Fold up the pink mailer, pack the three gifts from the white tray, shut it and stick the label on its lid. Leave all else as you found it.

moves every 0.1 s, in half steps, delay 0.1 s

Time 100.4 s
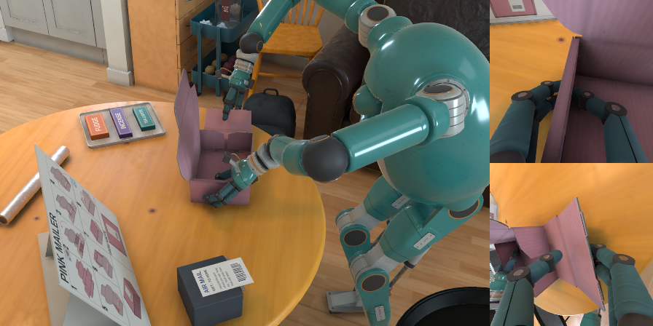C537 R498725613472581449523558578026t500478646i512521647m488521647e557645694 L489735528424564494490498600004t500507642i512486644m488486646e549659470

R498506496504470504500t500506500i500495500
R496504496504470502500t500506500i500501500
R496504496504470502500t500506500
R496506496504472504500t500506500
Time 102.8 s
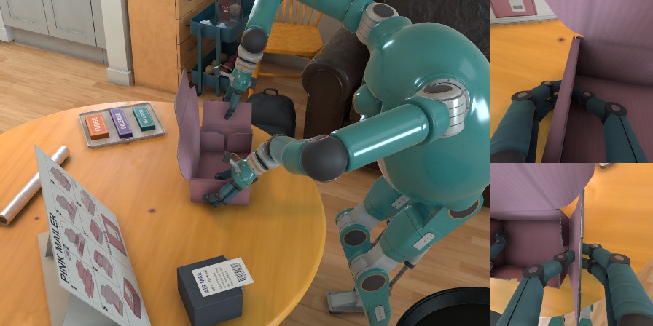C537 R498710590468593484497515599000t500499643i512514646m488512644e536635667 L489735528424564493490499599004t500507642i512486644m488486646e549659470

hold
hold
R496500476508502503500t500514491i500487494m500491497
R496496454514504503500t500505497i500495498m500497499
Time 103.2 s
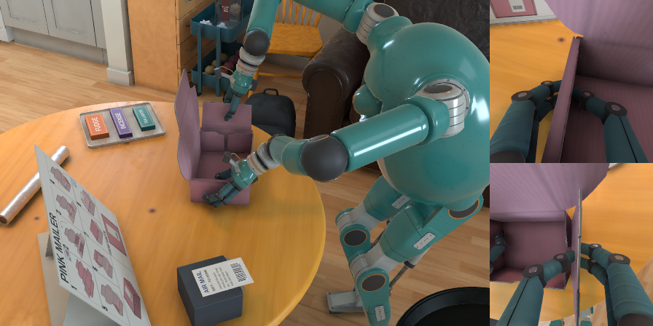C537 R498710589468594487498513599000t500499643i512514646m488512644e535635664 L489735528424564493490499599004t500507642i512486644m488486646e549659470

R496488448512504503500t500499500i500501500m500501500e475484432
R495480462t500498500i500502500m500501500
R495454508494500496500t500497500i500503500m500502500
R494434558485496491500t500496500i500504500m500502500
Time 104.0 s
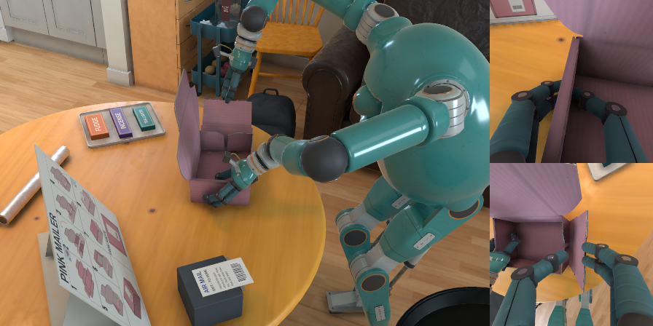C537 R499698604475592471494529596040t500475645i512531647m488532646e553634687 L489735528424564493490499599004t500507642i512486644m488486646e549659470

R499552620457490489500i500501500m500501500
R500576604461492491500m500496500
R498594576462494493500t500499500
R498598524468494496500t500499500
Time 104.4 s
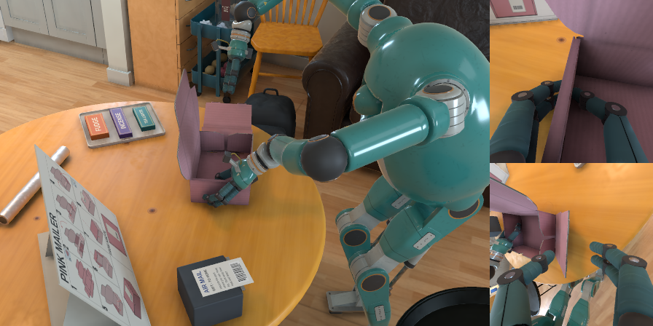C537 R500710628484580442492558581053t500465646i512535647m488537647e568641700 L489735528424564493490499599004t500507642i512486644m488486646e549659470

R496584470472494496500
R496544419476496496500
R496508395478496496500e456532475
R494492391478496498500e458526473
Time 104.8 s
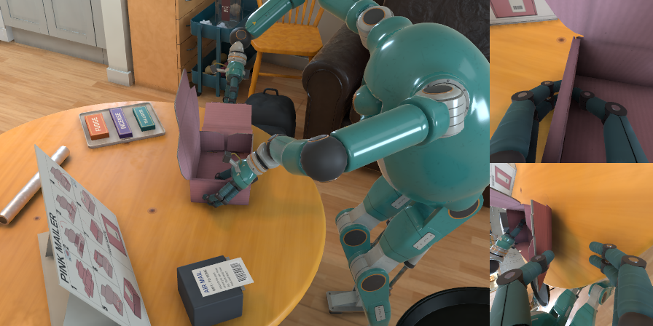C537 R500723619489566426491574567053t500465646i512535647m488535647e560651696 L489735528424564493490499599004t500507642i512486644m488486646e549659470

R494492399478498500500e462530473
R495494409482498501500
R494494421488498499500
R495494435t500499500
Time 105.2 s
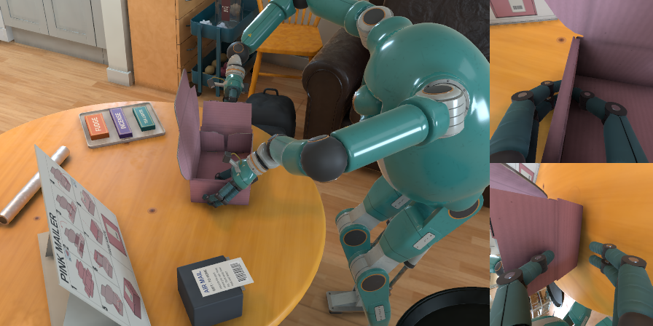C537 R499721597491555417490583555053t500465646i512535647m488535647e552657690 L489735528424564493490499599004t500507642i512486644m488486646e549659470

R494494447502500500500
R495498458510502499500
R497502466512502497500t500496501
R498504480508500497500t500496501
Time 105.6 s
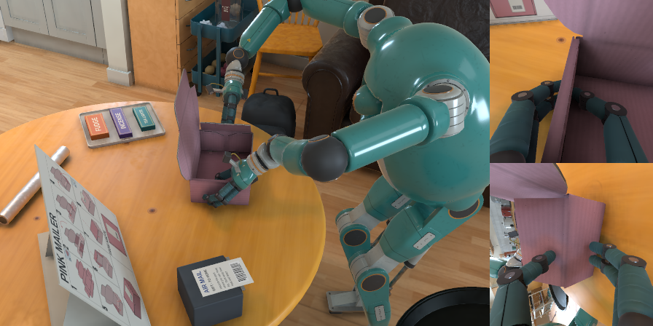C537 R499719587491557418491581557051t500466645i512535647m488535647e547654685 L489735528424564493490499600004t500507642i512486644m488486646e549659470

hold
hold
Rt500498500
R498504496508500499500t500505500i500494500m500494500
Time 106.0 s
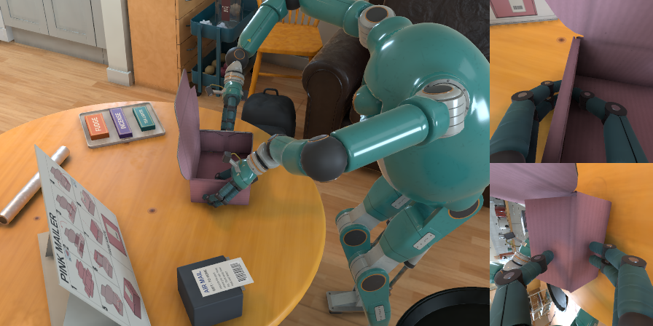C537 R499719586491558419491580559054t500464646i512535647m488535647e546653684 L489735528424564493490499599004t500507642i512486644m488486646e549659470

R501502488526502498500t500512500i500488500m500488500e478446470
R504498480544504497500i500488500m500488500e466410445
R499502482554506500500t500512500i500494500m500493500e458390417
R495510488558508502500t500506500i500500499m500500499e460390391
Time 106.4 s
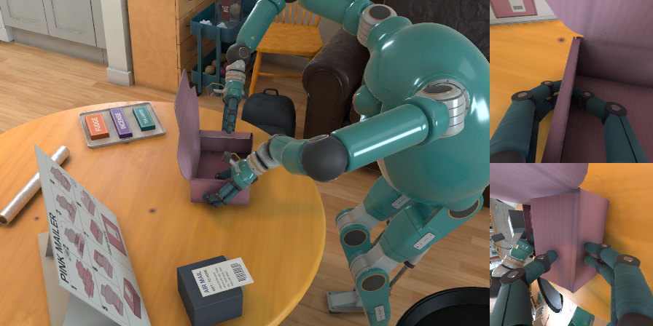C537 R500719584490575434494565575037t500472646i512526647m488526647e540637673 L489735528424564493490499599004t500507642i512486644m488486646e549659470

R489514489562510505500t500506499m500501499
R479520492569512513500t500506498i500494499m500494499e469420357
R466522497568514529500e474458364 L500542494e500526504
R460522501553516544500e483478382 Le500524504
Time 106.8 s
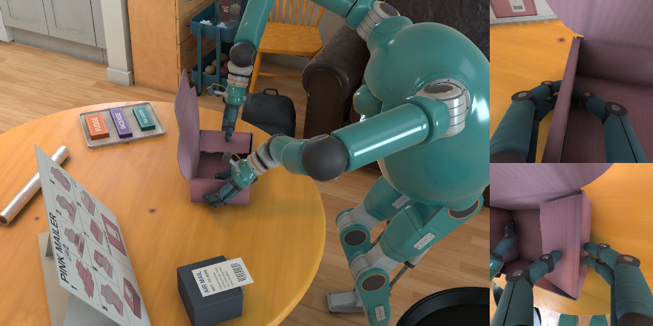C537 R498723582480595476497524597029t500478645i512524646m488523646e533621646 L489735528424564493490499599004t500507642i512486644m488486646e549659471

R456524503538514555500m500498500e483506408
R460528501524508558500e478538442
R466526497510504555500
R476526500503502542500
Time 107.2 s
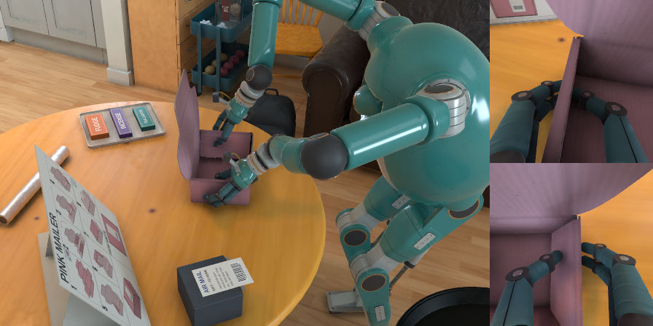C537 R490726582443582501501500600025t500478645i512521646m488521646e529626631 L489735528424564493490499599004t500507642i512486644m488486646e549658471

R486526503502502526500t500505499i500496499m500496499
R490528503501502512500i500495499m500495499
R494526504500500504500t500505499i500494499m500494499
R496518502t500505499i500493499m500494499
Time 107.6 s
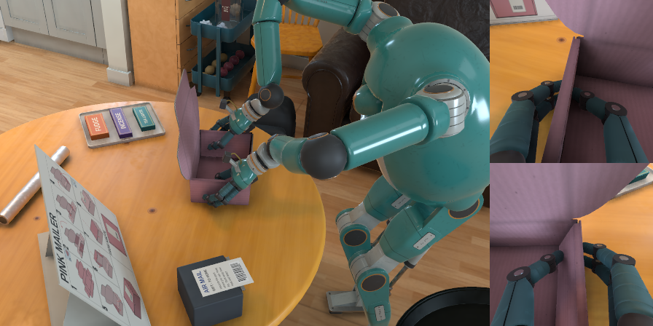C537 R488730583429571502502500600021t500481644i512520646m488519646e527632629 L489735528424564493490499599004t500507642i512486644m488486646e549658471

Rt500506498i500493498m500494498
Rt500507498i500492498m500493498
Ri500493498
Rt500508498i500492498m500492498
R496510502t500509497i500491497m500491497
R496510504t500510497i500490497m500490497
R496510506t500511496i500489496
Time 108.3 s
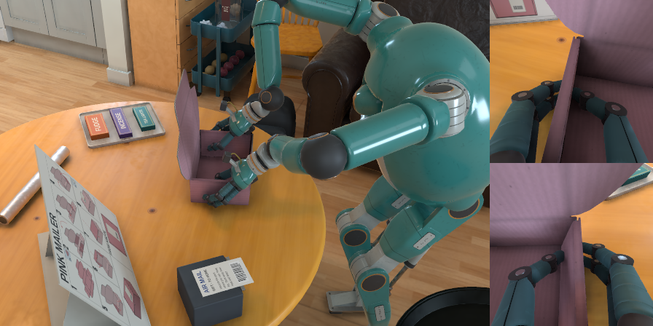C537 R488731583429570501502500600019t500482644i512518646m488518646e527632629 L489735528424564493490499599004t500507642i512486644m488486646e549658471

R495510508t500512496m500489497
R497510508t500513495i500489496
R497510510498502498500t500514494i500488496m500489496
R495510510494502498500t500515494
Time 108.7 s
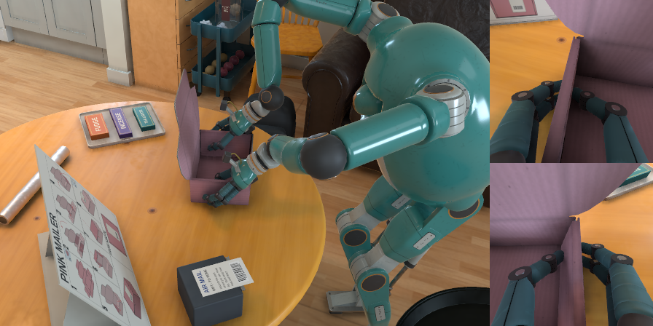C537 R488731583429570501502501600018t500482644i512517645m488516646e527633630 L489735528424564493490499599004t500507642i512487644m488486646e549658471

R497510512492500497500t500517494i500488496m500489496
R497510512490500497500
R497510512488502499500t500519492m500488496
R497508510488502499500e499522540
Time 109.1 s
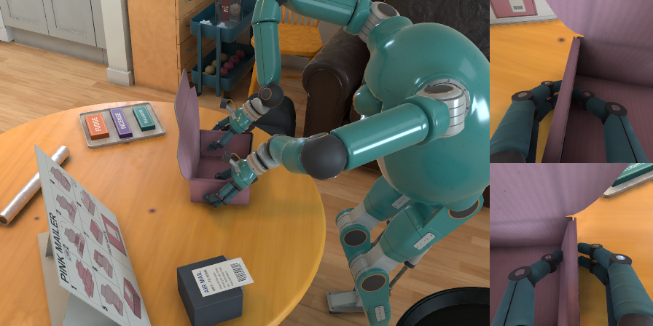C537 R488731584429570494501510600017t500481645i512515645m488516645e527634636 L489735528424564493490499599004t500507642i512487644m488486646e549658471

R497508510488502497500t500522490i500489496m500488495e501522544
R497508510490502497500e502516532
R495508508494502500500t500523489i500489496m500487495
hold
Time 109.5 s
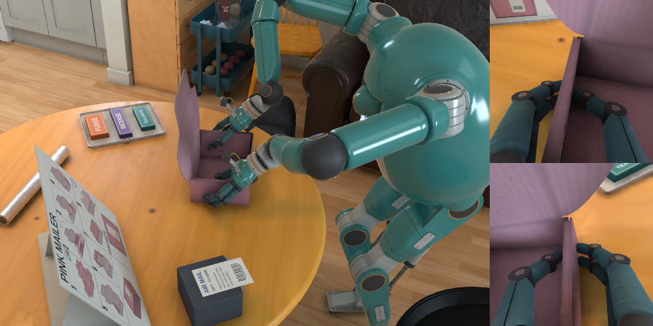C537 R488731584429569490501516599016t500481645i512513645m488515645e527637642 L489735528424564493490499599004t500507642i512487644m488486646e549659471

Rt500525488i500488495m500485494
Ri500487495m500484494
Rt500522489i500486495m500483494
R498506504t500521489i500486494m500482493
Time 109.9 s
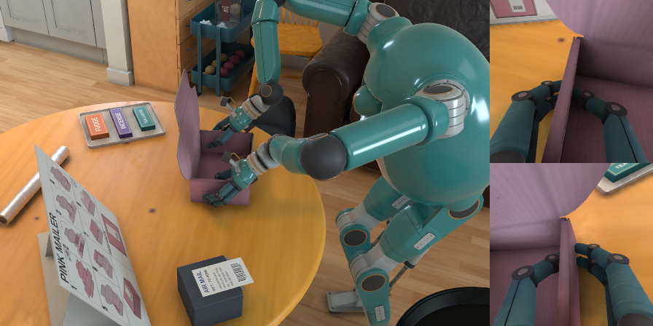C537 R487731585429569490502516599004t500490642i512510644m488512644e527637642 L489735528424564493490499599004t500507642i512487644m488486646e549659470

R498506502494500498500t500519490i500486494m500482493
R498506502488500497500t500520489i500485493
R498506500490500499500t500522489m500481492
R498506500t500523487i500485493m500480491
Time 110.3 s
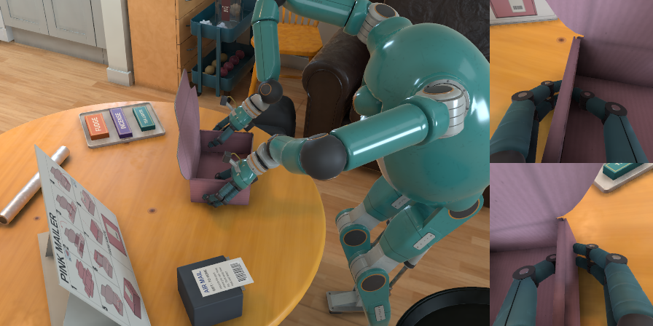C537 R487731585429569486502521598004t500489643i512509644m488512644e528638645 L489735528424564493490499599004t500507642i512487644m488486646e549659470

hold
R498506500498500498500
hold
hold
R498508498502500498500t500521488i500487494m500481491
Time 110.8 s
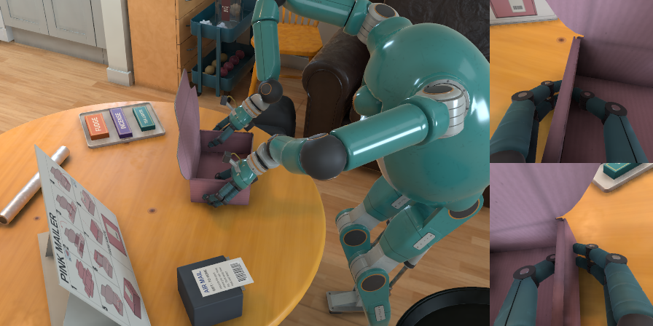C537 R487731585429569486502522598004t500489643i512509644m488512644e528638646 L489735528424564493490499599004t500507642i512487644m488486646e549659470

R498512498512500499500t500519490i500489496m500483493
R498518496520500500500t500516492i500491497m500485494
R496524496524500498500t500515493i500492497m500487495
R496528496524500498500t500513494m500488496
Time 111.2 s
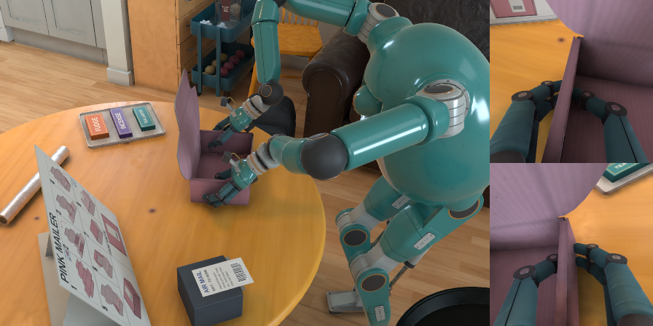C537 R487731585428569493502512599004t500490643i512510644m488511644e527637639 L489735528424564493490499599004t500507642i512487644m488486646e549659471

R496532498516500499500m500490496
R496534502506500498500t500511495m500490497
R494530502502500500500
R494530504500500502500i500491497
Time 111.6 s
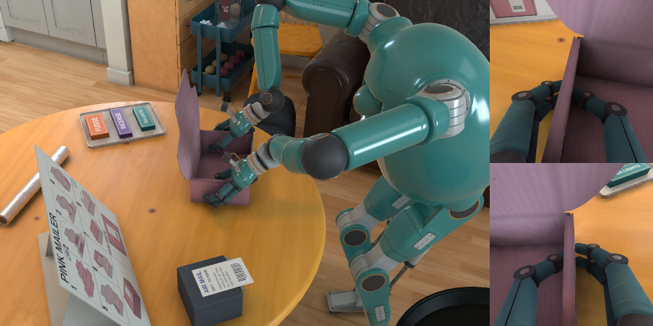C537 R487733585427568500502502600004t500490642i512511645m488511644e526638634 L489735528424564493490499599004t500507642i512487644m488486646e549659471

R492532503500500504500
R492534505502500506500t500510496m500491497
R490536505501500508500
R488534505501500508500
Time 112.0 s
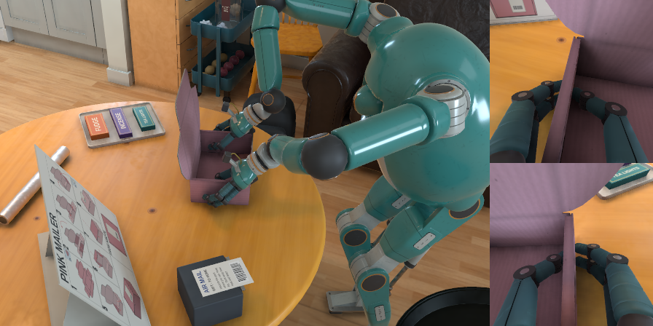C537 R487733585426567499502503600004t500490642i512511645m488511644e526639635 L489735528424564493490499599004t500507642i512487644m488486646e548659471

R488534505501500510500
hold
hold
L496520498502500502500t500494497i500504499m500511497
